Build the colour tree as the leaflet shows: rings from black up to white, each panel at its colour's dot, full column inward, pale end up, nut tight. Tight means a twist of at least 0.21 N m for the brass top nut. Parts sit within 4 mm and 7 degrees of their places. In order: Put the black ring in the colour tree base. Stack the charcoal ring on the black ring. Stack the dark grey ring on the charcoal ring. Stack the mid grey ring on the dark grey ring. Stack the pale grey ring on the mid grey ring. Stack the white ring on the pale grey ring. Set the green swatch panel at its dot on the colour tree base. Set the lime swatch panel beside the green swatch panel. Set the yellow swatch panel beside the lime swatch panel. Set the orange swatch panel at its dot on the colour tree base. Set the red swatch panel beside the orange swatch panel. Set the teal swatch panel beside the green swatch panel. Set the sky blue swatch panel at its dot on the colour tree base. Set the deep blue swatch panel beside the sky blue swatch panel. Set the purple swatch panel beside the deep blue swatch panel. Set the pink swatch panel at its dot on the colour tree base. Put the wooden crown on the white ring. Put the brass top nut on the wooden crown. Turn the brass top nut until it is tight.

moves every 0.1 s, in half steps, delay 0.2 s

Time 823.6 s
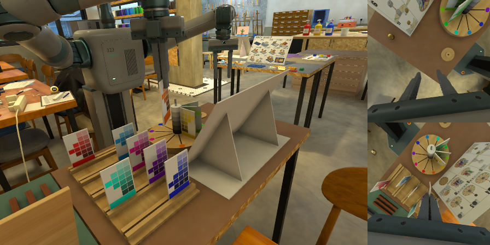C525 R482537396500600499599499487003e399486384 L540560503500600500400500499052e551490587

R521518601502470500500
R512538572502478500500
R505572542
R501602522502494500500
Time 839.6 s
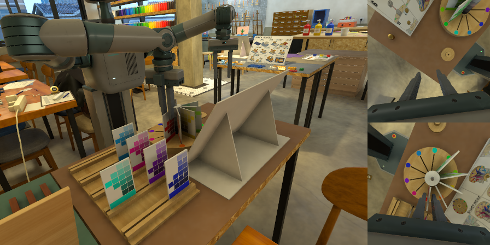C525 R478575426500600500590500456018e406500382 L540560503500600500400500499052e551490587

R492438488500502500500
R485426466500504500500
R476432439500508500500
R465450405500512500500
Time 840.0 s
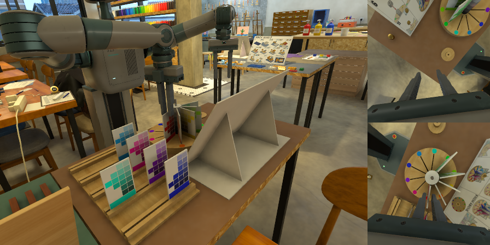C525 R478571426500600500590500455018e405497382 L540560503500600500400500499052e551490587

R457472377500514500500e417500476
R448488355500516500503e409512474
R444496345500518500500e413514478
R444498341498518500500
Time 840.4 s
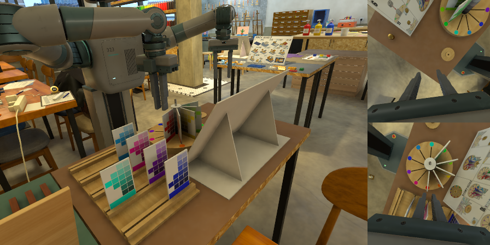C525 R474562413500600500587500451018e395495380 L540560503500600500400500499052e551490587

R444498339498520500500
R444498341498520500500
R444500341498520500500
R446500351498518500500
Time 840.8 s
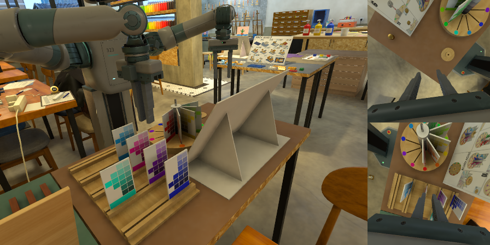C525 R465561387500600501581500442021e380497376 L540560503500600500400500499052e551490588

R452500363498516500500e476508497
R459502387498514500500
R470504415
R481512447498506500500
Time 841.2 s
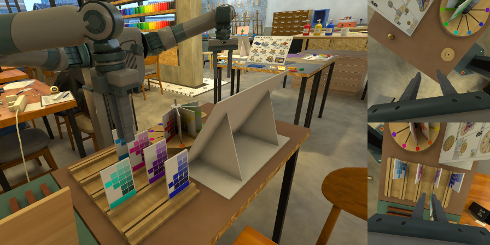C525 R456561362501600501575500434021e372500375 L540560503500600500400500499052e551490588

R489516470
R494518488
R498512496
R498506500498500500500
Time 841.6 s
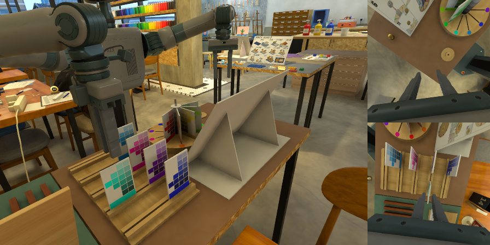C525 R452563351501600501572500430021e370501375 L540560503500600500400500499052e551490587

hold
hold
hold
hold
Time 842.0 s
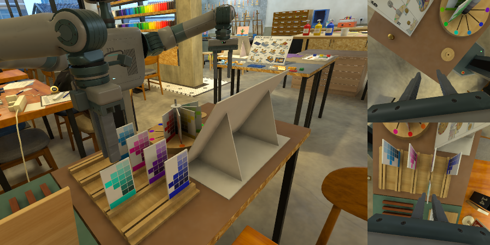C525 R452565350500600500572500430021e370502375 L540560503500600500400500499052e551490587

hold
R500498504
hold
hold
R500498502
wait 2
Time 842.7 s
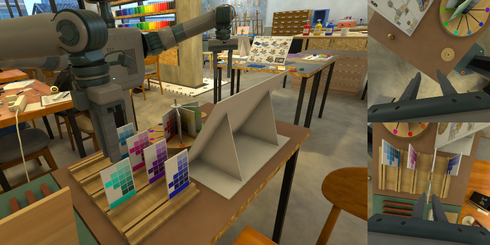C525 R452565350500600500572500430021e370502375 L540560503500600500400500499052e551490587

R500508502
R500520502
R500534502
R500542502
R498542502
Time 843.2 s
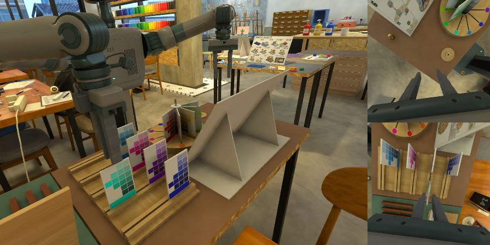C525 R453567350500600500572500430021e371503375 L540560503500600500400500499052e551490587

R498538502
R498528502
R498518502
hold
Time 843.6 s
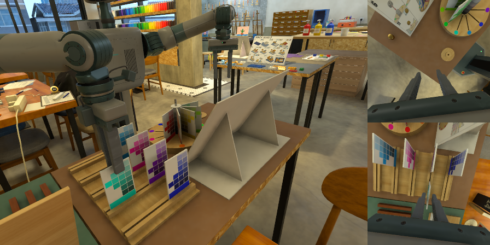C525 R453574350500600500572500430021e370506374 L540560503500600500400500499052e551490587

hold
hold
R498498502500500500479
hold
